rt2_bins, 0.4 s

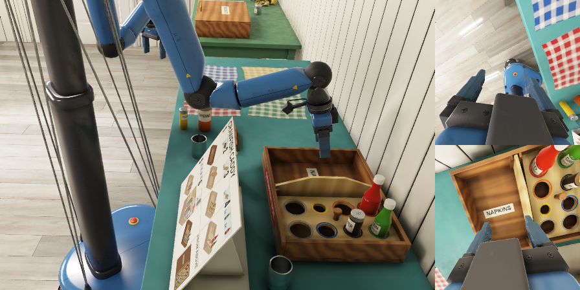R 438 -539 183, 19 -16 -97, -63 -77 1, 75. L 370 400 167, 0 0 -100, 30 -95 0, 94. Base. Camera -358 -1095 799, 49 66 -57, 82 -57 4

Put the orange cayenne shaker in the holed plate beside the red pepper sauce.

0 141 200 128 128 128 165 52 128 128 128 128 128 128 0 128 128 128
